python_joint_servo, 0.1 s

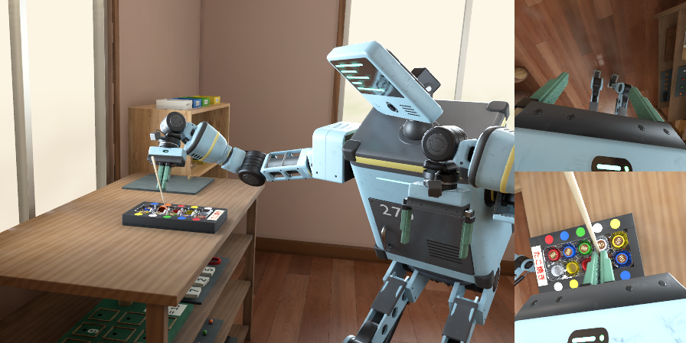R joints 29 72 48 72 85 -106 -56, 394 -703 109, 42 26 -87, 52 -86 0, 4. L joints 135 40 -77 131 -73 100 -87, 373 144 132, 1 0 -100, 0 -100 0, 110. Torso joints 254. Base. Camera 1349 484 453, -75 -63 -19, -65 76 4
right.servo_j([0.514, 1.262, 0.840, 1.263, 1.475, -1.851, -0.969])
right.gripper.move(0.004)
left.servo_j([2.362, 0.704, -1.345, 2.284, -1.267, 1.741, -1.523])
left.gripper.move(0.110)
torso.move(0.254)
base.move(0.000, 0.000, 0.000)

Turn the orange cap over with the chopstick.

right.servo_j([0.478, 1.279, 0.825, 1.277, 1.508, -1.811, -0.950])
right.gripper.move(0.000)
left.servo_j([2.364, 0.704, -1.344, 2.283, -1.265, 1.742, -1.523])
